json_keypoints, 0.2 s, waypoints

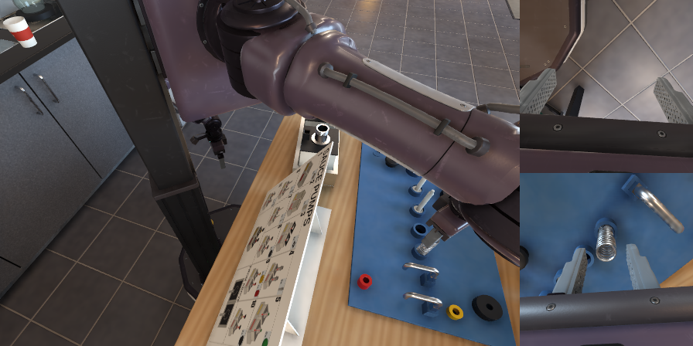R 408 -410 886, 0 0 -100, -99 -12 0, 44. L 60 330 544, 0 0 -100, 0 100 0, 110. Base. Camera -48 -532 1478, 20 59 -78, 93 -36 -3
{"right": {"points": [408.7, -410.7, 1005.6, 439.7, -406.5, 885.5, 376.7, -414.3, 885.7]}, "left": {"points": [60.5, 329.4, 664.0, 60.3, 394.5, 544.1, 60.2, 264.5, 543.9]}, "base": [0.0, 0.0, 0.000]}

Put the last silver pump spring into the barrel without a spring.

{"right": {"points": [408.5, -410.3, 992.2, 439.9, -406.3, 872.2, 376.9, -414.1, 872.2]}, "left": {"points": [60.3, 329.6, 664.0, 60.1, 394.6, 544.0, 60.1, 264.6, 544.0]}, "base": [0.1, 0.2, 0.000]}
